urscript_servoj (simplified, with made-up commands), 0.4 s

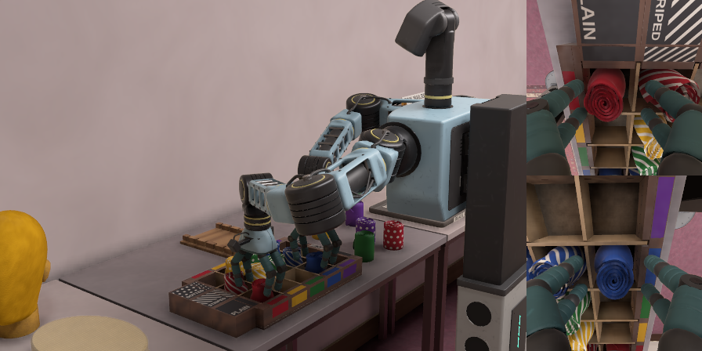R joints 94 -14 -106 90 -87 73 106, 299 159 894, 0 0 -100, -100 3 0, 65, tips 19 -41 131, 19 41 131, -19 41 131, -19 -41 131. L joints 109 103 -124 136 -105 82 34, 310 365 894, 0 0 -100, 100 -3 0, 66, tips 19 41 131, 19 -41 131, -19 -41 131, -19 41 131. Torso joints 706. Base. Camera -633 1519 1536, 60 -76 -25, -78 -62 -2
right: servoj([1.6364, -0.2502, -1.8483, 1.5745, -1.5201, 1.2701, 1.8446])
right: rq_move(106)
right: set_thumb([0.019, -0.041, 0.131])
right: set_index([0.019, 0.041, 0.131])
right: set_middle([-0.019, 0.041, 0.131])
right: set_ring([-0.019, -0.041, 0.131])
left: servoj([1.8950, 1.7923, -2.1632, 2.3822, -1.8366, 1.4283, 0.6020])
left: rq_move(105)
left: set_thumb([0.019, 0.041, 0.131])
left: set_index([0.019, -0.041, 0.131])
left: set_middle([-0.019, -0.041, 0.131])
left: set_ring([-0.019, 0.041, 0.131])
set_torso([0.706])
set_base([0.000, 0.000, 0.0000])

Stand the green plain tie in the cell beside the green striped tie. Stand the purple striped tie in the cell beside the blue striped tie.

right: servoj([1.7206, -0.0173, -1.7830, 1.7266, -1.4690, 1.3117, 1.8905])
right: rq_move(104)
right: set_ring([-0.019, -0.042, 0.131])
left: servoj([1.9494, 1.7002, -2.0581, 2.4487, -1.6965, 1.5261, 0.7263])
left: rq_move(104)
left: set_thumb([0.019, 0.041, 0.132])
left: set_index([0.019, -0.040, 0.131])
set_base([0.000, 0.000, 0.0001])
